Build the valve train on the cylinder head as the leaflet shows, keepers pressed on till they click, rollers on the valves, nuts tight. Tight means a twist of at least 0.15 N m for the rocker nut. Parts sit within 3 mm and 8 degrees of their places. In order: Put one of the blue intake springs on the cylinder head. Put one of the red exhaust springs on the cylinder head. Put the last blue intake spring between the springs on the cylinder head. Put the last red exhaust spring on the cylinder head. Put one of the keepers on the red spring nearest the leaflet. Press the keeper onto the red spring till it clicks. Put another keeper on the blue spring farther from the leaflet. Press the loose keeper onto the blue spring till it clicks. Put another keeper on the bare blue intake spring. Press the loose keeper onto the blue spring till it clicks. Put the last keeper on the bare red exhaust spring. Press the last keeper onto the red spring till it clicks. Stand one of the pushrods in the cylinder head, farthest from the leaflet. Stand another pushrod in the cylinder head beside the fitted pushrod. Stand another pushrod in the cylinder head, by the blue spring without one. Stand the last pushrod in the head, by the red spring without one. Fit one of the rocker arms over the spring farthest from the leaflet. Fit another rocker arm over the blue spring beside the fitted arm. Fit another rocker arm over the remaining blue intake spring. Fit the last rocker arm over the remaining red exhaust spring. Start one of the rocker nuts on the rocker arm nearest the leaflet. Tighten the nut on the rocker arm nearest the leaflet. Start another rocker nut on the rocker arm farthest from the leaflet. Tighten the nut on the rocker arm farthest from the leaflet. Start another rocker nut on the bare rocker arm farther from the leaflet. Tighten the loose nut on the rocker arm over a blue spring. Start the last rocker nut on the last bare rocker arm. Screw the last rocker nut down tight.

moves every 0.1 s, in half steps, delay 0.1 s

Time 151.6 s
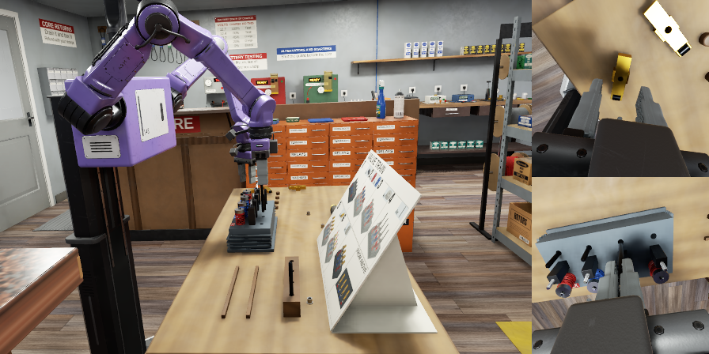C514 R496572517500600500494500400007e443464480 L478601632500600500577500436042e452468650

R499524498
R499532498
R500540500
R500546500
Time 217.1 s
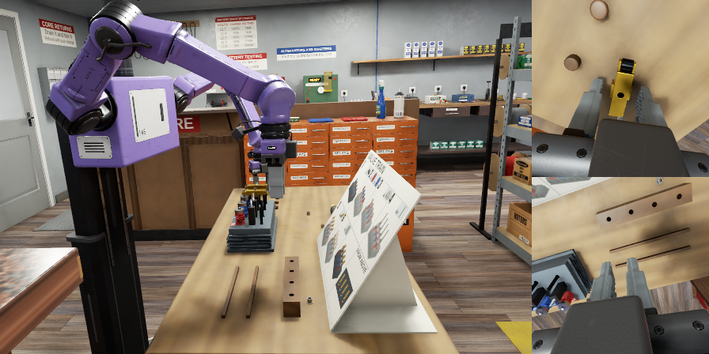C514 R506563457500600500482500402018e430472452 L493613630500600500406500467042e457490664

L500510500500500500500
hold
L499500498500500500460
L500498500500500500460
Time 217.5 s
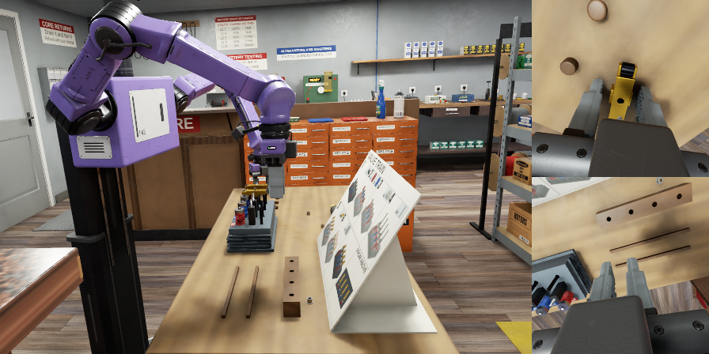C514 R506563457500600500482500402018e430472452 L493614630500600500406500467037e457491664

L500498500500500500463
L500500500
hold
hold
hold
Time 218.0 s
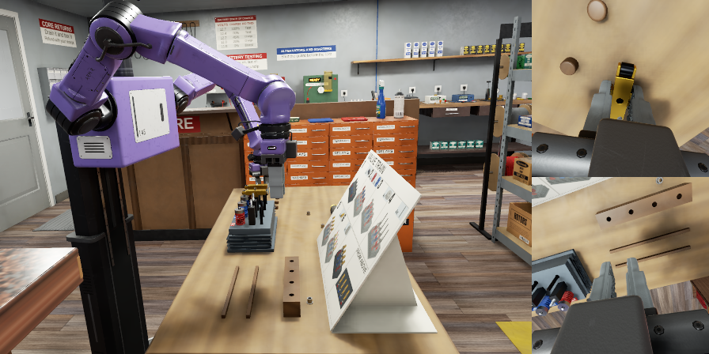C514 R506563457500600500482500402018e430472452 L493614630500600500406500467023e457491664

hold
R500482500 L500488500
R500460500 L500474500
R500424500 L500448500
R499400498 L498428501e465450502
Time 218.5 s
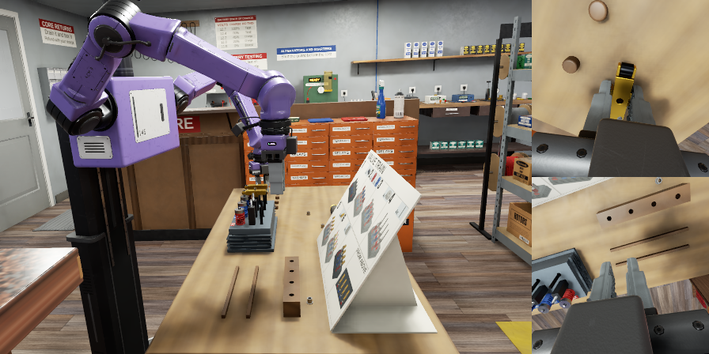C514 R506558457500600500482500402018e429469453 L493610630500600500406500467023e456488663

R497402499 L497412499e461434493
R497422499 L498410501e465422478
R498456501 L500424500e475428471
R502480499 L502446499e484446472
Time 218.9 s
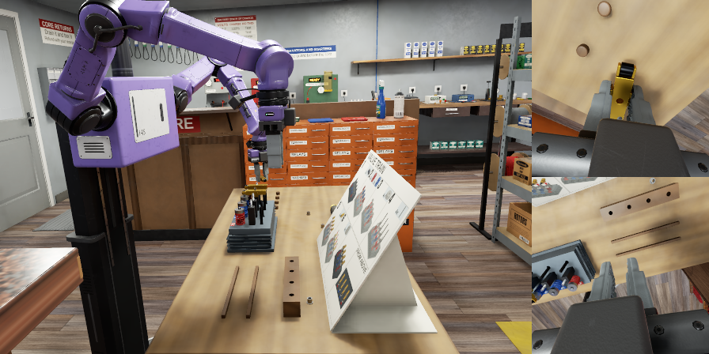C514 R505544458500600500482500402018e425465454 L493596630501600500406501467023e450476661

L502470499e492470484
hold
hold
hold
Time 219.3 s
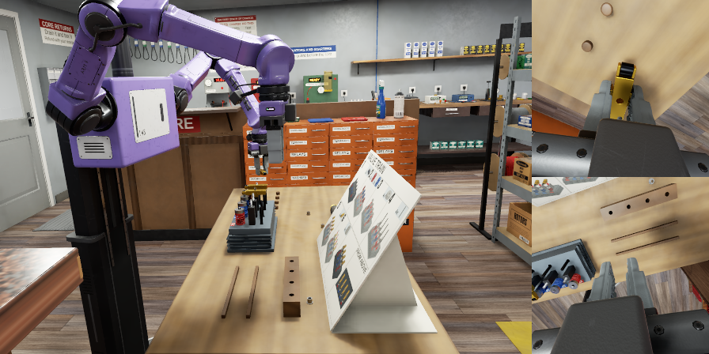C514 R506543457500600500482500402018e425465454 L493592630500600500406500467023e449472659

hold
R499500498
hold
hold
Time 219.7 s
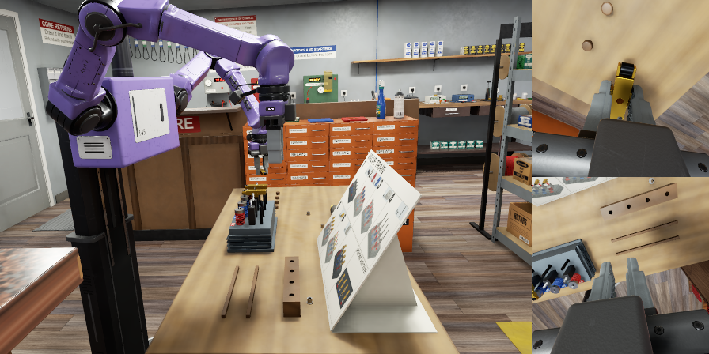C514 R506543457500600500482500402018e425465454 L493592630500600500406500467023e449472659

R499500498
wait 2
R499500498 B500500497
B500500487
B500500473
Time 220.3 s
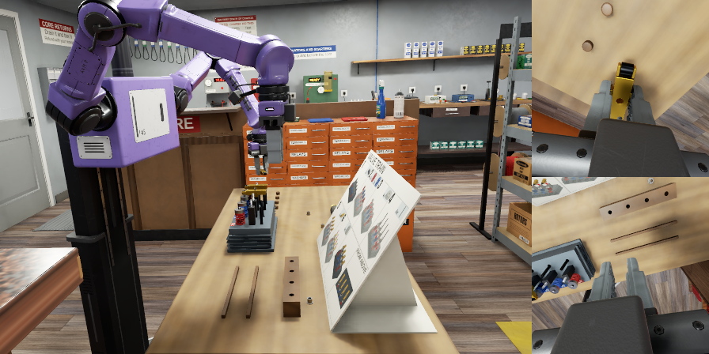C514 R504543456500600500481500402018e424465454 L494592629500600500405500468023e450472658

R498500497 L499498496 B500500458
B500500446
R495500493 B500500435
L501498497 B500500428
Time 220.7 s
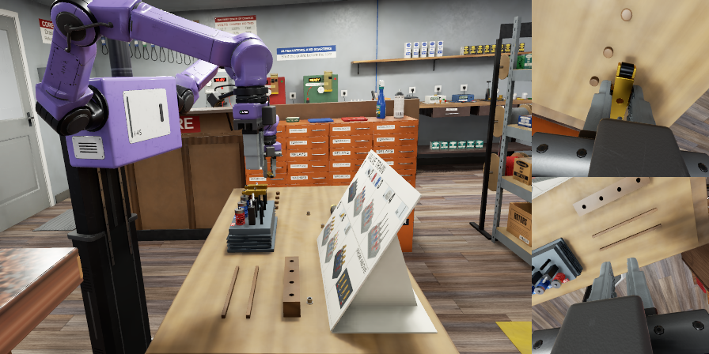C514 R489543439500600500467500405018e409465449 L504592612500600500402500482023e464472647

B500500423
B500500421
B500500421
B500500425
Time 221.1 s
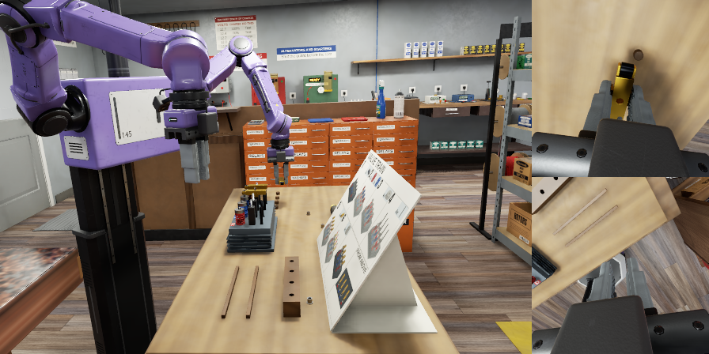C514 R460543418500600500447500415018e384465445 L513592583500600500400500504023e483472626

B500500432
B500500442
B500500453
L499500503 B500500466
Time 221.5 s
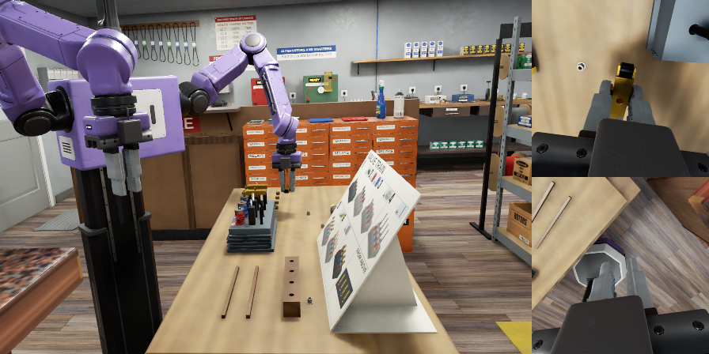C514 R436543406500600500433500425018e366465446 L516592560500600500402500521023e494472608

R504500502 B500500481
L501500504
R506500501
R504498502
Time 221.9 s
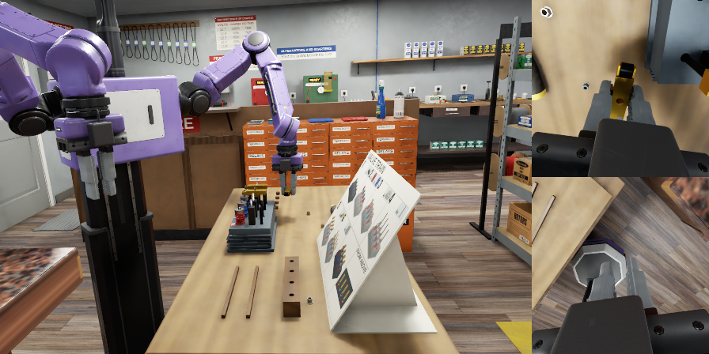C514 R431543404500600500431500428018e362465447 L517592556500600500403500525023e496472604

hold
hold
hold
L499486498500502500500e491484494
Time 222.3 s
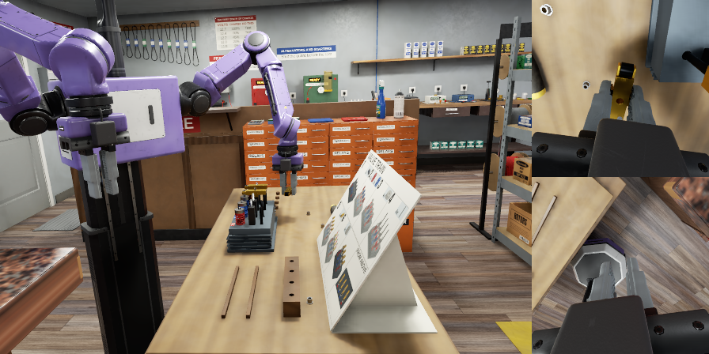C514 R431543405500600500431500428018e363465447 L517592556500600500403500524023e496472604

L497468495500506500500e481468486
L486442483500520500500e464444476
L474422465500536500500e454434471
L456416443500558500500e458446480
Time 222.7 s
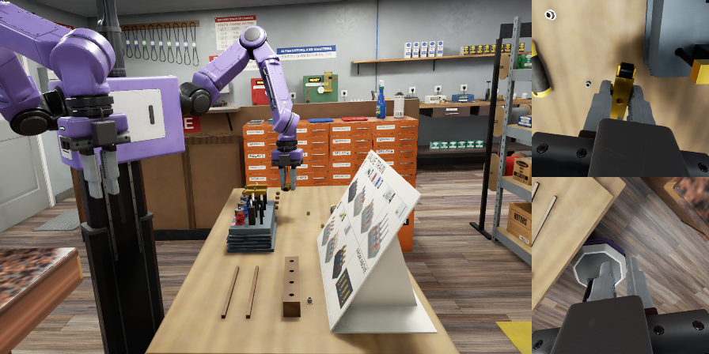C514 R432543405500600500431500428018e363465447 L515585554501600500406501533023e491464601

L445424426501576502500
L434440414501590502500
L431454409499598503500
L429470403498604501500e530524480
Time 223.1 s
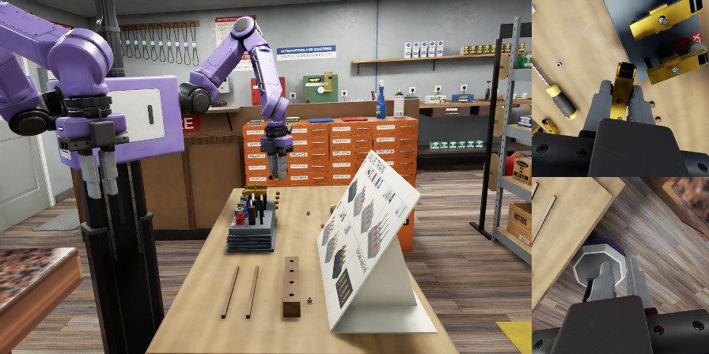C514 R431543405500600500431500428018e363465447 L505573540500600501431500573023e488461599

L427480400498606501500e540532466
L427496400498604501500e544534444
L431508406498598501500e538530428
L446522428498574501500e530526434
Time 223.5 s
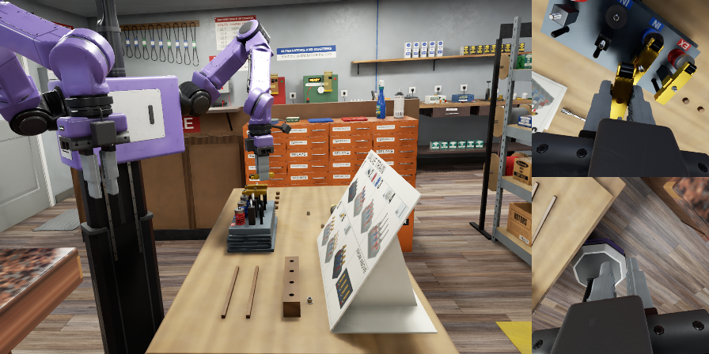C514 R431543405500600500431500428018e363465447 L493572524500600501484499599023e494465590

L466526453498548501500e521522449
L483522478498524501500
hold
hold
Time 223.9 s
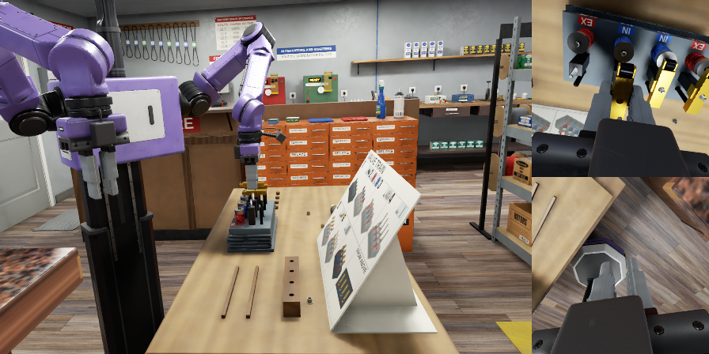C514 R431543405500600500431500428018e363465447 L489575518500600501506499600023e497467584

L500500500
hold
hold
L501506497
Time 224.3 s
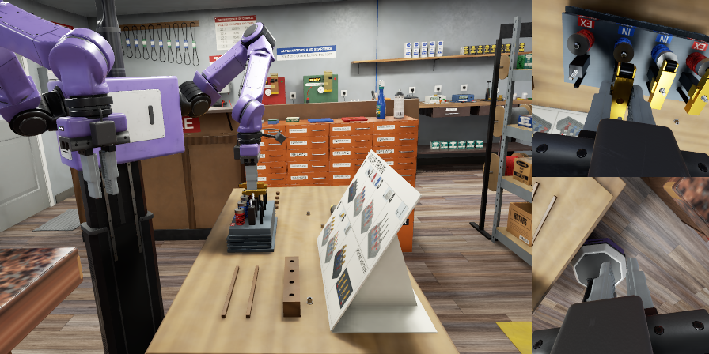C514 R431543405500600500431500428018e363465447 L489575518500600500506500600023e497468583

L499512496
L499516496
L499518498
L500520500
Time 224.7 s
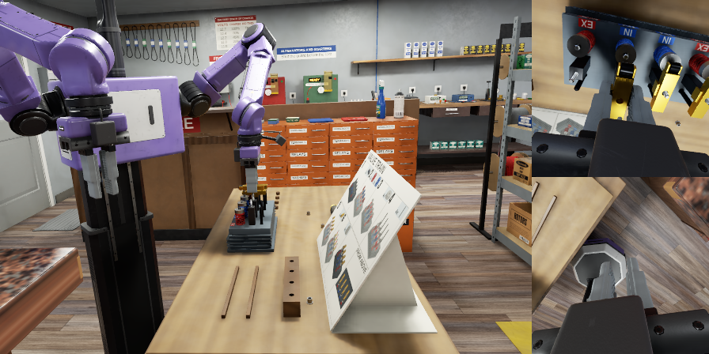C514 R431543405500600500431500428018e363465447 L489577518500600500506500600023e497469581

L498526501
L498528501
L498530501
L500526500497500499500
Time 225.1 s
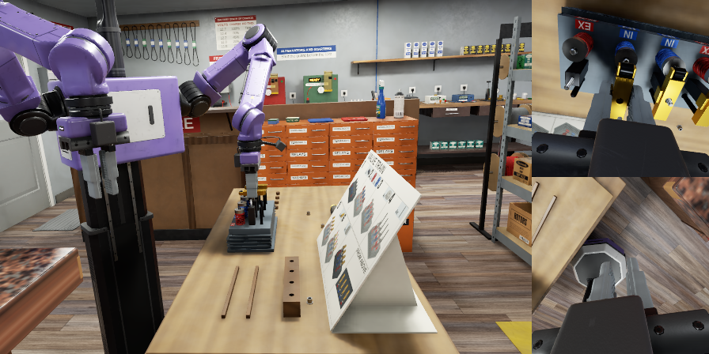C514 R431543405500600500431500428018e363465447 L488582518500600500506500600023e498470578

L500522500
hold
L500506500500500500500
hold
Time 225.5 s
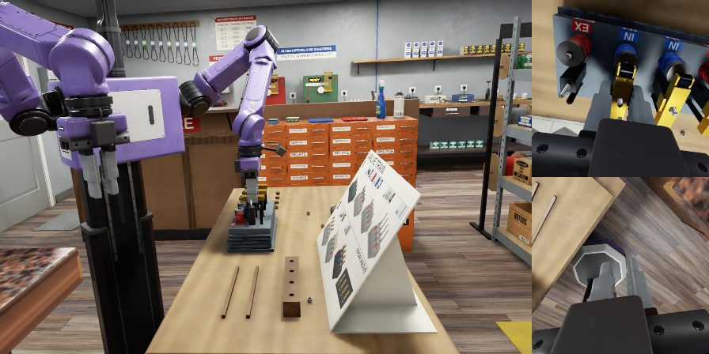C514 R431543405500600500431500428018e363465447 L488585518500600499506501600023e499471577

hold
hold
L500500500500500500511
hold
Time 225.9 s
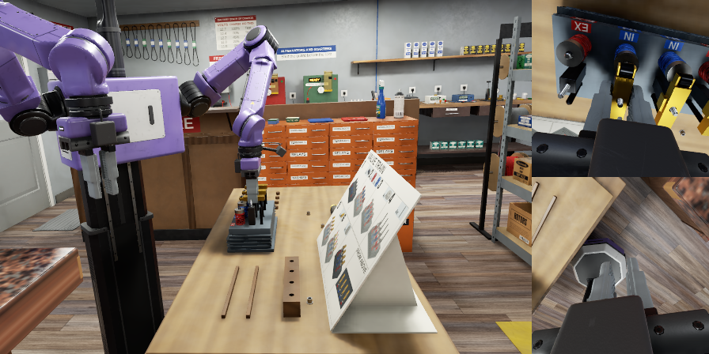C514 R431543405500600500431500428018e363465447 L488585518500600500506500600027e499471577

hold
hold
L500496500
L500482500
L503462501
